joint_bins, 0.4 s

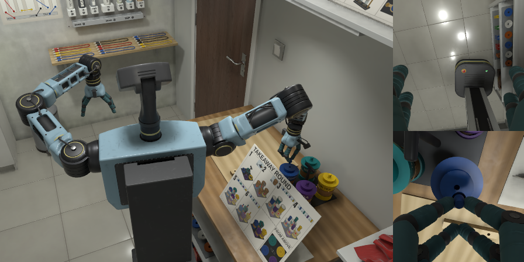R joints 14 126 -65 100 -50 46 33, 232 -615 166, 0 1 -100, -40 91 1, 8, tips 19 -11 130, 19 13 130, -19 6 130, -19 -5 131. L joints 105 38 -93 85 -79 97 -43, 524 180 330, 0 0 -100, 0 -100 0, 112, tips 19 66 131, 19 -66 131, -19 -66 131, -19 66 131. Torso joints 761. Base. Camera -824 67 1207, 77 -19 -61, -23 -97 2

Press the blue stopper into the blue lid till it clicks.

128 128 127 127 129 128 127 0 128 128 128 128 128 128 128 128 128 128 128 128 128 128 128 128 128 128 128 255 128 128 128 128 128 128 128 128 128 128 128 128 128 128 128 128
